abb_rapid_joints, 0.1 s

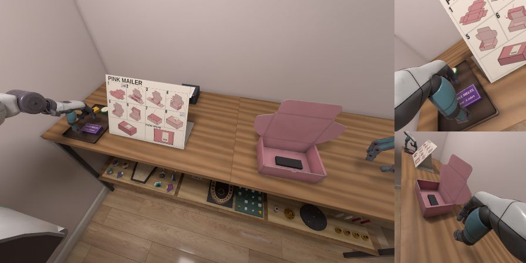R joints 20 60 12 94 98 -75 -46, 599 -544 150, 6 19 -98, 70 69 18, 28, tips 21 34 153, 30 82 155, 6 82 155. L joints 70 94 -78 93 92 -27 -1, 563 712 66, 0 0 -100, -100 0 0, 58, tips 22 -4 154, 21 -112 155, 9 -54 93. Torso joints 517. Base. Head 14 49. Camera 165 20 637, 64 16 -75, 25 -97 0
T_ROB_R: MoveAbsJ [20.4,60.5,11.6,93.8,97.9,-74.8,-45.6], vmax, fine, tool0;
T_ROB_R: g_MoveTo 27.5;
T_ROB_R: Set_thumb [21.5,34.2,152.9];
T_ROB_R: Set_index [30.2,82.1,154.7];
T_ROB_R: Set_middle [5.8,82.2,154.7];
T_ROB_L: MoveAbsJ [69.5,93.9,-78.0,93.2,91.6,-26.6,-0.9], vmax, fine, tool0;
T_ROB_L: g_MoveTo 58.4;
T_ROB_L: Set_thumb [21.5,-4.2,153.6];
T_ROB_L: Set_index [21.2,-111.9,154.8];
T_ROB_L: Set_middle [8.8,-54.1,92.7];
Set_torso [516.9];
Set_base [0.0,0.0,0.0];
Set_head [14.3,48.8];

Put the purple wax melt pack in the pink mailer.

T_ROB_R: MoveAbsJ [20.5,60.5,11.4,93.7,97.9,-74.8,-45.6], vmax, fine, tool0;
T_ROB_R: g_MoveTo 28.0;
T_ROB_R: Set_thumb [21.6,33.6,152.7];
T_ROB_R: Set_middle [5.7,82.8,155.1];
T_ROB_L: MoveAbsJ [68.7,92.6,-78.6,91.9,91.6,-25.3,-1.2], vmax, fine, tool0;
T_ROB_L: g_MoveTo 58.5;
T_ROB_L: Set_thumb [21.6,-4.2,153.5];
T_ROB_L: Set_index [21.3,-111.3,154.8];
T_ROB_L: Set_middle [8.8,-54.1,92.8];
Set_base [-0.1,-0.1,0.0];
